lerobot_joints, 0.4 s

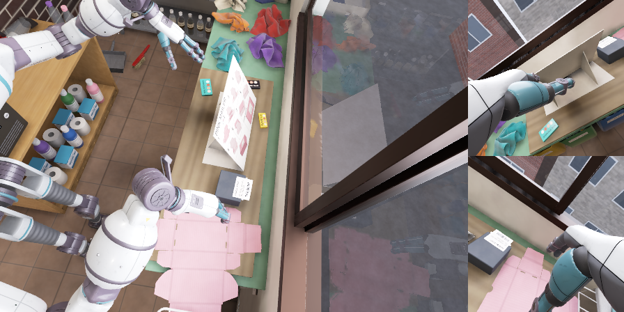R joints 65 20 -51 108 26 -102 55, 693 22 1097, 0 0 -100, 100 0 0, 119, tips 21 -14 152, 30 130 154, 6 130 155. L joints -1 54 44 119 65 -92 2, 460 607 1142, 0 0 -100, -100 0 0, 67, tips 101 -82 120, 35 -166 132, 6 -173 140. Torso joints 550. Base. Camera 734 -185 1949, 3 44 -90, 98 14 11
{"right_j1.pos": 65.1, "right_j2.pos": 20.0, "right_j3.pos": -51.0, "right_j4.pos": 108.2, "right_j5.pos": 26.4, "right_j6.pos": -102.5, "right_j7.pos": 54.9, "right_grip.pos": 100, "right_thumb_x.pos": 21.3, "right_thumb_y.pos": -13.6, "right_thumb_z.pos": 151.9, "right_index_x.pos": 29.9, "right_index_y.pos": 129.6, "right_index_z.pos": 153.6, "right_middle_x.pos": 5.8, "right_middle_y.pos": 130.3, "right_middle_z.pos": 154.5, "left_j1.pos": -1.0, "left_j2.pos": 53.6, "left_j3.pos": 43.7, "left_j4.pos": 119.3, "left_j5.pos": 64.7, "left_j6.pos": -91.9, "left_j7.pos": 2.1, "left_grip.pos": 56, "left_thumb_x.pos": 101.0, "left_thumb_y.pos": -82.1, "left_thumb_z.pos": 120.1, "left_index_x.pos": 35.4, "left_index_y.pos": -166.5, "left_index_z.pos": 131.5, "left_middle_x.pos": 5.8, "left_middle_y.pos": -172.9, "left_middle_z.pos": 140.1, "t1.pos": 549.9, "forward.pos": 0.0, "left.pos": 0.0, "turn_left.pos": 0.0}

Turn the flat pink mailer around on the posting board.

{"right_j1.pos": 65.1, "right_j2.pos": 20.0, "right_j3.pos": -51.0, "right_j4.pos": 108.2, "right_j5.pos": 26.4, "right_j6.pos": -102.5, "right_j7.pos": 54.9, "right_grip.pos": 100, "right_thumb_x.pos": 21.2, "right_thumb_y.pos": -13.5, "right_thumb_z.pos": 151.9, "right_index_x.pos": 30.0, "right_index_y.pos": 129.5, "right_index_z.pos": 153.6, "right_middle_x.pos": 5.7, "right_middle_y.pos": 130.2, "right_middle_z.pos": 154.5, "left_j1.pos": -1.0, "left_j2.pos": 53.6, "left_j3.pos": 43.8, "left_j4.pos": 119.3, "left_j5.pos": 64.7, "left_j6.pos": -91.9, "left_j7.pos": 2.1, "left_grip.pos": 23, "left_thumb_x.pos": 75.8, "left_thumb_y.pos": -119.1, "left_thumb_z.pos": 100.7, "left_index_x.pos": 38.9, "left_index_y.pos": -166.0, "left_index_z.pos": 130.9, "left_middle_x.pos": 6.3, "left_middle_y.pos": -165.5, "left_middle_z.pos": 143.8, "t1.pos": 549.9, "forward.pos": 0.0, "left.pos": 0.0, "turn_left.pos": 0.0}
